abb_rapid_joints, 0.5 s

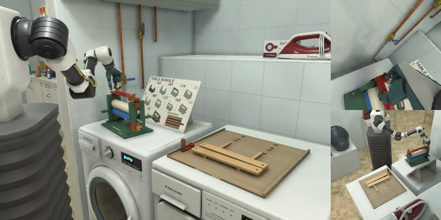R joints 49 4 70 -9 -83 17, 657 -303 1080, 0 -1 -100, 93 -36 1, 24, tips 15 19 124, 14 74 125, 7 43 74, -10 40 66, -22 39 60. Torso joints 443. Base. Camera -779 -430 1306, 96 -12 -26, -13 -99 -2
MoveAbsJ [49.4,4.0,69.7,-9.3,-83.5,16.8], vmax, fine, tool0;
g_MoveTo 24.5;
Set_thumb [15.2,19.2,124.5];
Set_index [13.8,74.2,125.1];
Set_middle [6.7,43.1,73.6];
Set_ring [-10.1,40.2,65.7];
Set_little [-21.5,38.9,59.5];
Set_torso [443.5];
Set_base [0.0,0.0,0.0];

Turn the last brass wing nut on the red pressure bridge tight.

MoveAbsJ [54.7,5.8,59.1,-7.1,-77.8,16.1], vmax, fine, tool0;
g_MoveTo 23.7;
Set_thumb [15.3,19.3,124.5];
Set_index [15.8,73.2,125.6];
Set_middle [6.3,43.4,73.0];
Set_ring [-10.1,40.1,65.7];
Set_little [-21.3,38.8,59.6];
Set_base [0.0,0.4,0.1];
